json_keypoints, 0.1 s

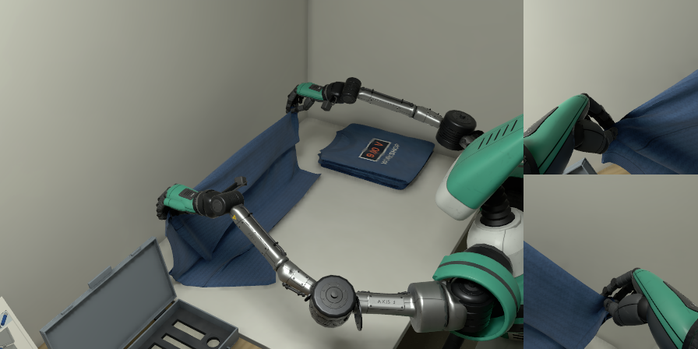R 839 -310 246, 52 1 -85, 85 0 52, 0, tips 19 51 120, 30 58 126, 4 53 124, -12 50 122, -28 52 109. L 840 309 249, 52 0 -86, -86 -1 -52, 0, tips 16 -46 121, 16 -62 126, 4 -59 125, -13 -53 122, -28 -55 109. Base. Camera -79 1255 1255, 46 -68 -57, -84 -54 -4
{"right": {"points": [776.4, -310.5, 348.2, 830.6, -309.8, 240.7, 847.6, -309.8, 251.2], "thumb": [19.0, 50.5, 120.2], "index": [29.9, 58.1, 126.0], "middle": [4.2, 53.2, 123.7], "ring": [-12.4, 50.3, 121.8], "little": [-27.9, 52.4, 109.5]}, "left": {"points": [777.4, 309.2, 351.9, 831.1, 308.7, 244.1, 848.2, 309.0, 254.5], "thumb": [16.5, -46.4, 121.2], "index": [15.8, -62.0, 125.8], "middle": [3.8, -58.6, 125.2], "ring": [-12.5, -53.3, 122.0], "little": [-27.6, -55.0, 109.4]}, "base": [0.0, 0.0, 0.000]}

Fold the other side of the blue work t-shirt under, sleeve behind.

{"right": {"points": [772.8, -311.2, 346.6, 827.0, -310.4, 239.1, 844.0, -310.4, 249.5], "thumb": [20.0, 75.1, 105.0], "index": [19.2, 36.2, 116.1], "middle": [5.0, 47.3, 120.6], "ring": [-12.4, 50.9, 121.8], "little": [-27.7, 53.1, 109.4]}, "left": {"points": [774.3, 309.7, 350.2, 828.0, 309.4, 242.5, 845.1, 309.7, 252.8], "thumb": [20.3, -73.3, 105.3], "index": [19.3, -37.7, 116.0], "middle": [5.0, -48.6, 120.8], "ring": [-12.4, -52.9, 121.9]}, "base": [0.1, 0.0, 0.000]}
